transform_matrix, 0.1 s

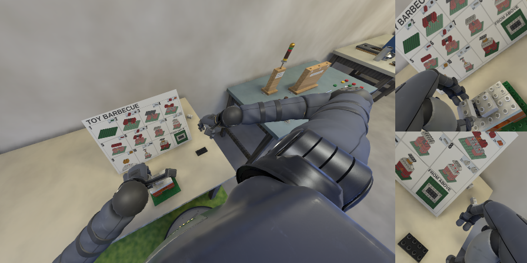R 401 -319 124, 0 0 -100, 100 6 0, 51, tips 15 14 124, 24 80 125, 6 79 125, -10 40 67, -21 39 60. L 349 15 141, 0 0 -100, -99 11 0, 26, tips 15 -25 124, 24 -65 125, 6 -66 125, -10 -43 56, -22 -41 51. Base. Head -37 53. Camera 110 -44 664, 48 -36 -80, -60 -80 0
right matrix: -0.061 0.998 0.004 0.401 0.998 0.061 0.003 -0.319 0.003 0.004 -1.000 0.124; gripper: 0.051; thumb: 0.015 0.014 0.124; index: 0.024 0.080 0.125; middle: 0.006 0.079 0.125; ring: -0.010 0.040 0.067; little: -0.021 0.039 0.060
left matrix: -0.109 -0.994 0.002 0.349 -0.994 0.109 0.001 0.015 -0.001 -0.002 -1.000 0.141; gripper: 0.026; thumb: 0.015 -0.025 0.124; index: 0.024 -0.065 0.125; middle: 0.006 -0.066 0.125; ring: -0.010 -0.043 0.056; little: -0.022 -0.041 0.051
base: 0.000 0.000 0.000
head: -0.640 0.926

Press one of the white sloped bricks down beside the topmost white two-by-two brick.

right gripper: 0.050; ring: -0.010 0.040 0.066
left matrix: -0.096 -0.995 0.005 0.349 -0.995 0.096 -0.001 0.015 0.001 -0.005 -1.000 0.139; gripper: 0.011; thumb: 0.018 -0.055 0.114; index: 0.022 -0.049 0.120; middle: 0.005 -0.053 0.119
head: -0.638 0.925
